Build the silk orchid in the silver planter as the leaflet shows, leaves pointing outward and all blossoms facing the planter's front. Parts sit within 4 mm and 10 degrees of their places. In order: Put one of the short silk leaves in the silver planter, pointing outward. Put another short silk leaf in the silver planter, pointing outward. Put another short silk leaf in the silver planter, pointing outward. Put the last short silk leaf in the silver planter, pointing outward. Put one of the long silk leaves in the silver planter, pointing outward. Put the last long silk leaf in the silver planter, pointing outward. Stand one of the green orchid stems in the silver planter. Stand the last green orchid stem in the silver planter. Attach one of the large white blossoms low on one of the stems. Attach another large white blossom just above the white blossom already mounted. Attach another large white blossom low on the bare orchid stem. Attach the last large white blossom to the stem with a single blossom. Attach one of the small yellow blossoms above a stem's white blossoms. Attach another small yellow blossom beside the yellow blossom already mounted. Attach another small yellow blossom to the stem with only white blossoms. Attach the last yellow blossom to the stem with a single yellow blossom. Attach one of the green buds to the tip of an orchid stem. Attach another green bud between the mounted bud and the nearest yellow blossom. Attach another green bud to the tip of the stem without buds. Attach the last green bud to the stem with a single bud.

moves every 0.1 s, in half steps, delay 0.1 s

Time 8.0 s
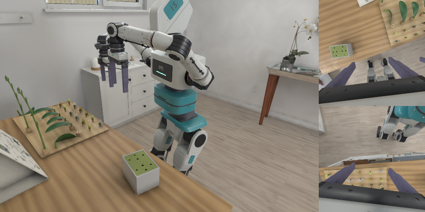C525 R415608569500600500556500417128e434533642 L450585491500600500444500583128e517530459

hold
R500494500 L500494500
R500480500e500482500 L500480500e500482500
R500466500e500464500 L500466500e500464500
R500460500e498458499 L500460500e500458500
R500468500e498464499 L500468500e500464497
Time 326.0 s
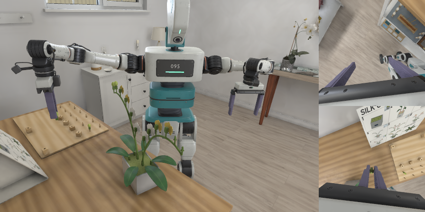C525 R402597426498600502464498593016e399549497 L616622501500600500401500489128e657571562

B516501580
R499498502498500499500 B516501578
R499498502 B515501574
B514501570
B513501566
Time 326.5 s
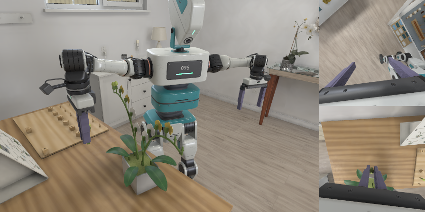C525 R448597390499600501438498579016e424549458 L631622523500600500408500461128e653571594

B513501561
R499500502 B511501555
L498500499 B510500548
B508500542
B507500535
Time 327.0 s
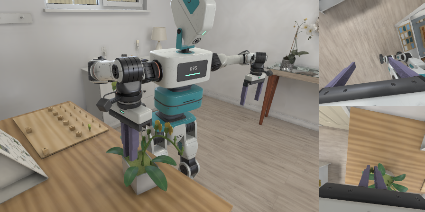C525 R485597374498600500424499565016e448550435 L637622541500600500418500443128e645571614

R498500499 B506500527
B504500519
R497500500 L501500498 B502500511
R496500502 L500500497
hold
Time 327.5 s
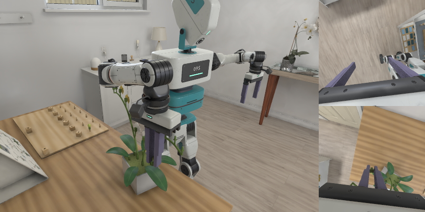C525 R497597370498600500420499560016e456550429 L639622546500600500422500438128e642571620

hold
hold
R507484498500502500500
R512466497500504500500
R522448497500510500500
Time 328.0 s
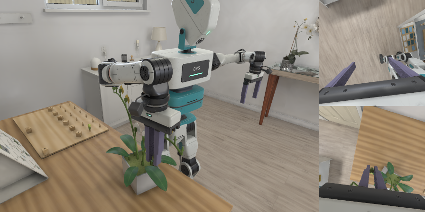C525 R498593370499600500421499561016e458548429 L638622546500600500421500438128e642571620

R530436498500518500500
R542428502499524502500
R551430506499526502500
R563446510502526501500
R567468514502526501500
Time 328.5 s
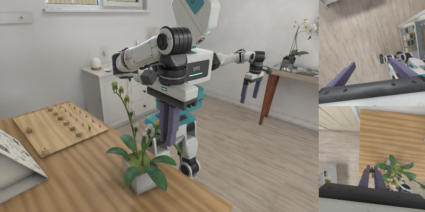C525 R510576371499600501436499577016e474539428 L638622546500600500421500438128e642571620

R559492512500522500500
R541506509500516500500
R522514504500510500500
R508514499
hold
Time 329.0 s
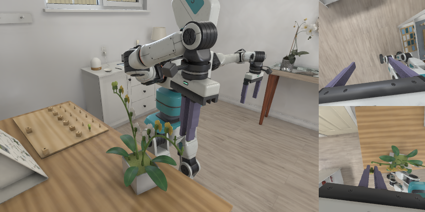C525 R520577373498600501447498584016e480538428 L638622546500600500421500438128e642571620

hold
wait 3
R499500502
hold
hold
hold
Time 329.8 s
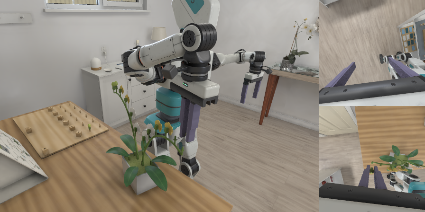C525 R520577373498600501446498584016e479538428 L638622546500600500421500438128e642571620

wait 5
R498500499
R494500495
R489502494
R489502494
R490502493
R492502494
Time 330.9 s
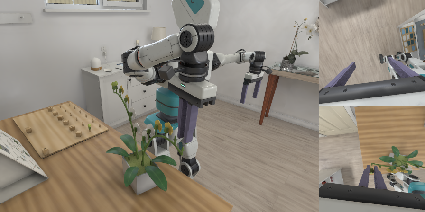C525 R518577372498600501446498584016e479539428 L638622546500600500421500438128e642571620

R492504494
R492506494
R494508495
R497508498
R498510499
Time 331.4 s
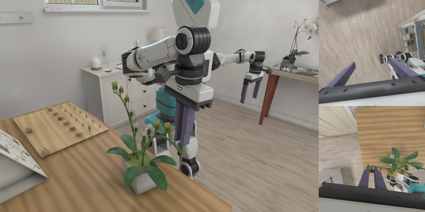C525 R516579370498600501446498584016e478540427 L638622546500600500421500438128e642571620

R500508500
R500508500
R500508500
R500510500
R500510500
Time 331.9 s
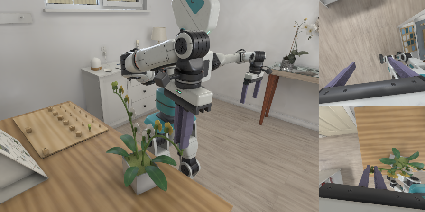C525 R516581370498600501446498584016e477541427 L638622546500600500421500438128e642571620

hold
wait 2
R500498500500500500510
R500498500500500500508
hold
hold
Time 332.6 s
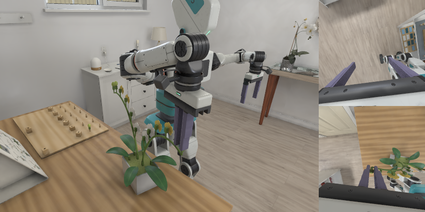C525 R516582370498600501446498584026e476541427 L638622546500600500421500438128e642571620

hold
hold
R498492499
R497474498
R495460504
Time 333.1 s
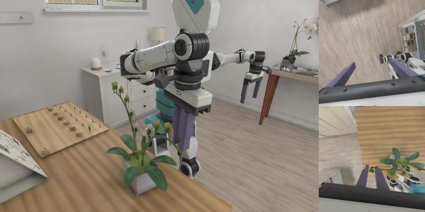C525 R515579370498600501446498584024e478540427 L638622546500600500421500438128e642571620

R497454513
R500458533500500500512e485474513
R503466555e458474518
R502474562e454480517
R503482552e463486515
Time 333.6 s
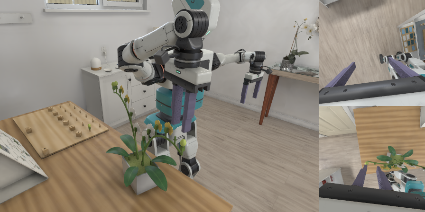C525 R515569380498600500446499584036e472534431 L638622546500600500421500438128e642571620

R503492532e477492510
R502498514e494494505
Re499500502
R500500500
hold
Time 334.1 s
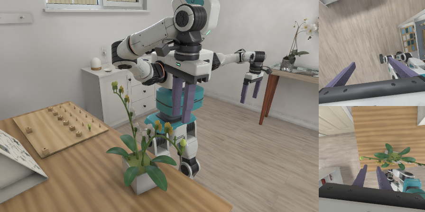C525 R516568385498600501446498584036e469532432 L638622546500600500421500438128e642570620

B497500497
B490500489
B479500477
R495498504 B468501465
R493498502 L497498500 B458502455
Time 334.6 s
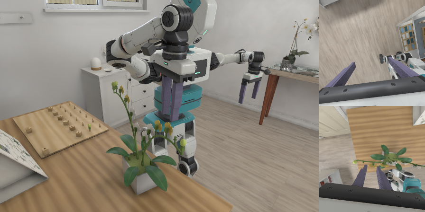C525 R500568392498600502452498588036e457532443 L633622545500600500418500443128e642570618

R496498502 B449503446
R498498503 B443503439
B438503434
B435504430
L500500500 B434505429
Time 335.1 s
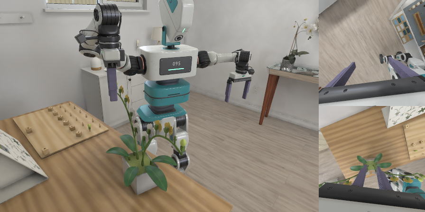C525 R448568429499600502474498597036e417533489 L613622547500600500407500464128e639570616

L500500500 B436505430
B438504433
B443503438
B449502445
B457502454
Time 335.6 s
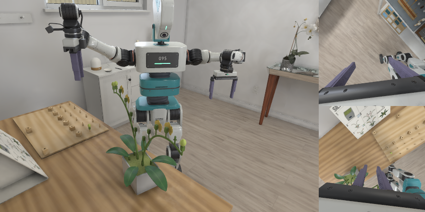C525 R405568480500600502498498600036e389533545 L594622553500600500401500488128e636570614

L503502500 B467502464
B477501474
R502502494 B488500486
R502502494 L501500498
hold
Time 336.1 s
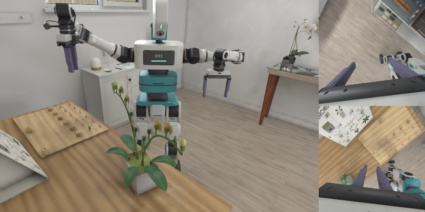C525 R393568499500600502507498600036e384533565 L588622557500600500400500496128e635570613

hold
hold
hold
hold
hold
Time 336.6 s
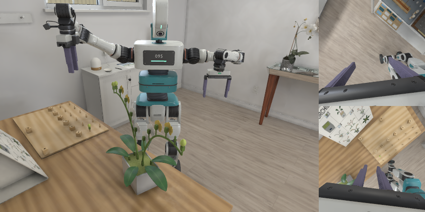C525 R394568498499600502506498600036e384532564 L588622556500600500400500496128e634570614

R498520506500498500500
R497544513500496500500e474510523
R494568521500488500500e462522534
R495584526500478500500e454538540
R494596528498470499500
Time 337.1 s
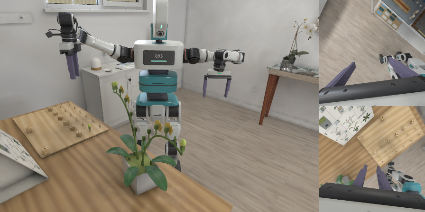C525 R393582503498600502497498600036e376538571 L588622556500600500400500496128e634570614

R492600530498464499500
R492602530501462498500
R495600529501462498500
R495600529498462499500
R495600529498462499500
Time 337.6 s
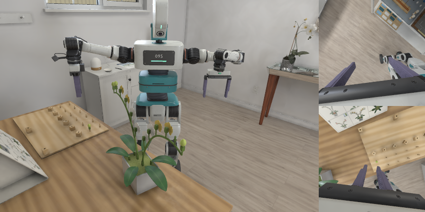C525 R391610511499600500462499593036e366552580 L588622556500600500400500496128e634570614

R496600528498462499500
R498600526500462500500
R499600524501464498500
R501598521500468497500
R502586517498476499500
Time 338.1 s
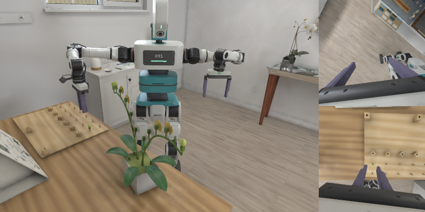C525 R391637517500600500433500574036e362563587 L588622556500600500400500496128e634570614

R501568511498486499500
R502544507500494500500
R502524504
R502510501
hold
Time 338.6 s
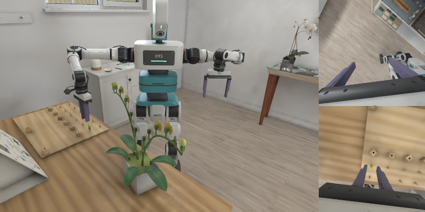C525 R391648519500600500428500570036e362565587 L588622556500600500400500496128e634570614

hold
hold
hold
R501500498
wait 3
R502516501
R502536504
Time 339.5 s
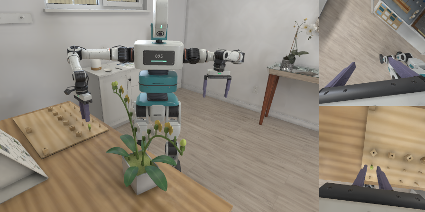C525 R391649519500600500428500570036e362565586 L588622556500600500400500496128e634570614

R502550507
R505554506
R506544505
R505530504
R500516503
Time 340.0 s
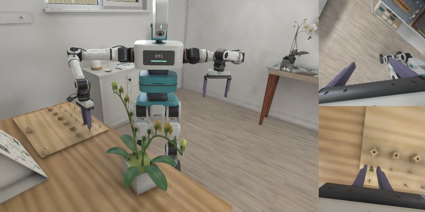C525 R392661521500600500428500570036e363567584 L588622556500600500400500496128e634570614

hold
R500500500
R500498500498500499464
hold
R500500500
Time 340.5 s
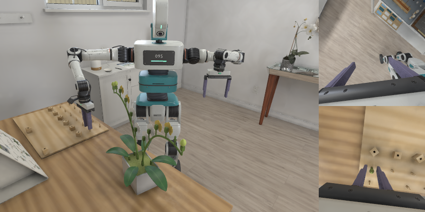C525 R392662521500600499428500570036e362567585 L588622556500600500400500496128e634570614

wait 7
R500502500
hold
hold
R500484500
R500464500
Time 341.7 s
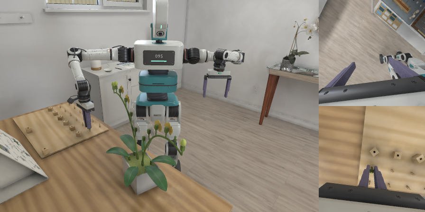C525 R392662521500600499428500570016e362567585 L588622556500600500400500496128e634570614

R501444498500502500500
R503430500503506500500
R507418498503516500500
R510408497502524501500
R512404497502530501500
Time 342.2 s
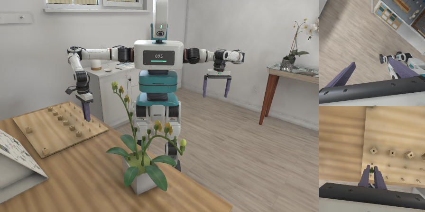C525 R393644520500600500435500576016e362565588 L588622556500600500400500496128e634570614

R514406495502534501500
R516408495502536501500
R518408496502536501500
R518408496500536500500e511466479
R519408495500534500500
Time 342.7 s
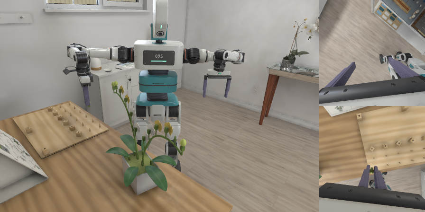C525 R398618519499600500462500593016e363559585 L588622556500600500400500496128e634570614

R520406493502534501500
R520408493503536500500
R519408495503536500500
R519408495500534500500
R521410496500528500500e526450480
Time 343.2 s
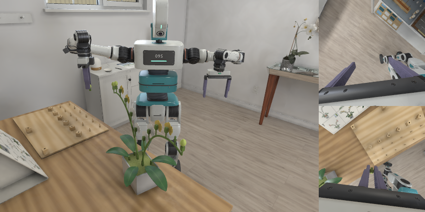C525 R403592518499600501495499600016e368548578 L588622556500600500400500496128e634570614

R519418495502520501500e528442486
R514436495502510501500e525448494
R510458497500504500500e519458502
R504480498
R501494498
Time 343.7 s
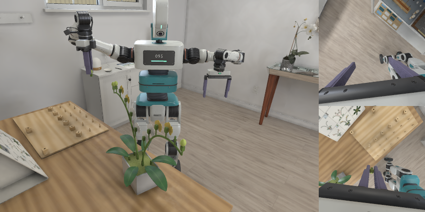C525 R407574517499600501509499600016e374536576 L588622556500600500400500496128e634570614

hold
hold
B503500503
B510500512
B520500525
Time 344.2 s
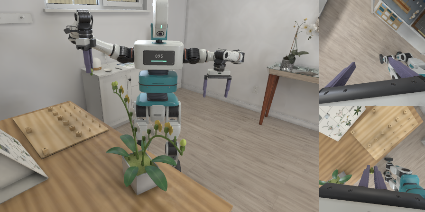C525 R409574514499600501507499600016e375536573 L589622556500600500400500495128e635570614

R504502495 B531501537
L501502498 B541502548
L503502500 B549503558
R502500497 B555503566
B559504571
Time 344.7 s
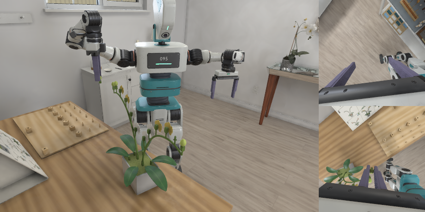C525 R435574476499600501488499599016e390536527 L604622553500600500403500476128e637571618

B561504574
B562504575
B561504574
B557504570
B552504564
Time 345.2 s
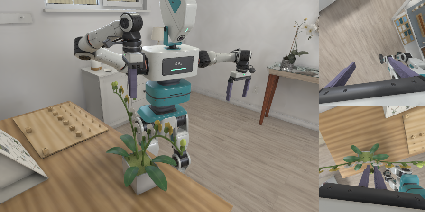C525 R484574431498600501461498592016e427536468 L625622552500600500414500450128e638571625

B546503556
B538502546
B528501534
R496498502 B518500522
L497498500 B508500510
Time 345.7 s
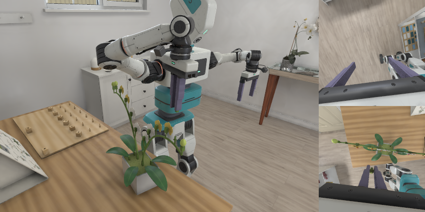C525 R517574413498600501446498584016e455536441 L637622555500600500423500437128e639571629

R494498501
R496500502
hold
hold
hold
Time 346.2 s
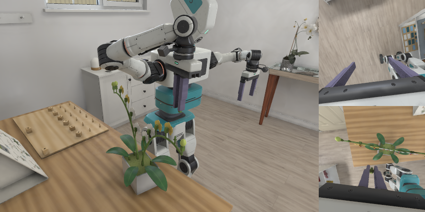C525 R517574413499600501446499584016e455536440 L637622555500600500423500436128e639570628

hold
hold
R499496482e506490502
R499490459e516480502
R500484434e531480499
R499484416e545484491
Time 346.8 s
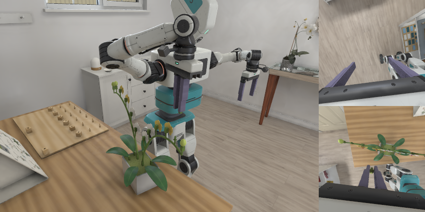C525 R517572407499600501446498584016e459533440 L637622555500600500423500436128e639570628

R498488405
R494494402
R491506417
R490514437
R491516463
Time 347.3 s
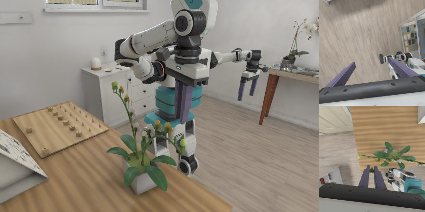C525 R516571384499600502446498584016e473532437 L637622555500600500423500436128e639570628

R493514482
R496508495
hold
hold
hold
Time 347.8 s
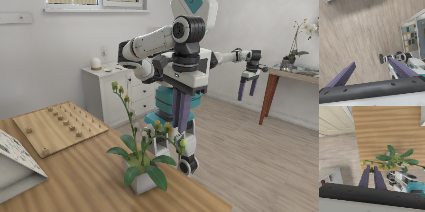C525 R515574380499600501446499584016e474533436 L637622555500600500423500436128e639570628

hold
hold
R499498502
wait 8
R498500499
R495502496
R492502494
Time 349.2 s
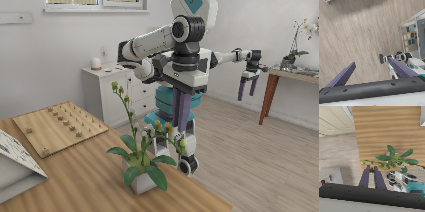C525 R514573380499600501446499584016e473533436 L637622555500600500423500436128e639570628

R490502493
R490502493
R489502494
R491504495
R492506494498502499500
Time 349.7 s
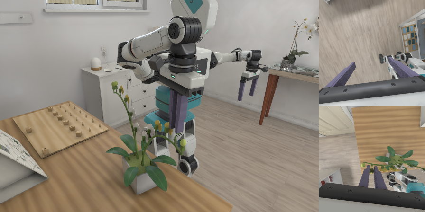C525 R512574379499600501446499584016e473534436 L637622555500600500423500436128e639570628

R494508495
R498510499
R500510500
R500508500
R500508500
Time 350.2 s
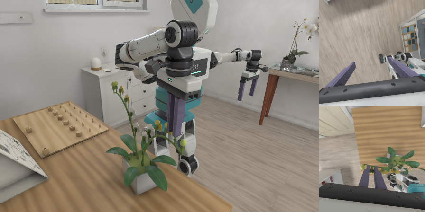C525 R511576378499600500447500585016e471535436 L637622555500600500423500436128e639570628

R500510500
R500510500
R500508500
hold
hold
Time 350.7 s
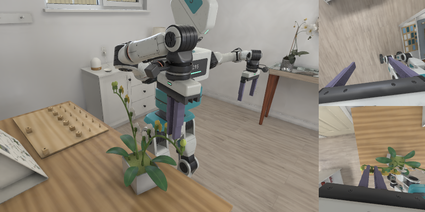C525 R511579378499600500447500585016e470536435 L637622555500600500423500436128e639570628

R500500500500500500510
R500500500500500500508
hold
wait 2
R498486499
R497468498
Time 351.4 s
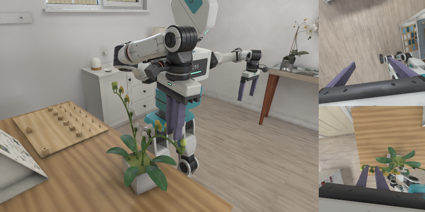C525 R511578378499600500447500585024e470535435 L637622555500600500423500436128e639570628

R502456501
R507452508500500500540
R523456526500500500540
R545468547500500500540
R560480564500500500540
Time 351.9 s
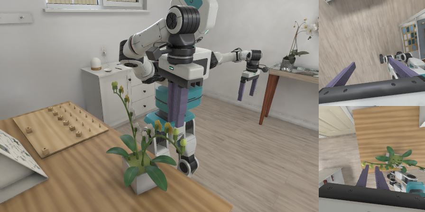C525 R514567382500600500447500585024e474530437 L637622555500600500423500436128e639570628

R568486570500500500540e499480512
R568492572500500500540
R566494571
R559496561
R549498548
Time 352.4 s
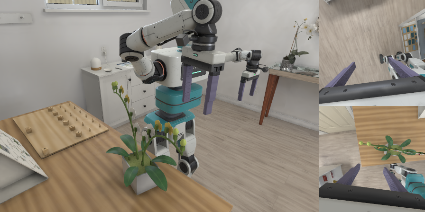C525 R532564401499600499447500585089e476526440 L637622555500600500423500436128e639570628

R533498533
R518498519
R508500509
hold
hold
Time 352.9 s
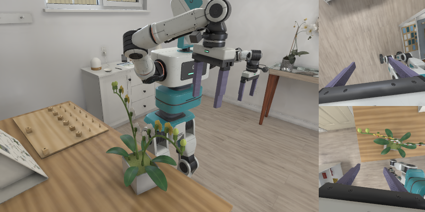C525 R538564407499600499447500585089e478525440 L637622555500600500423500436128e639570628

hold
hold
hold
hold
hold
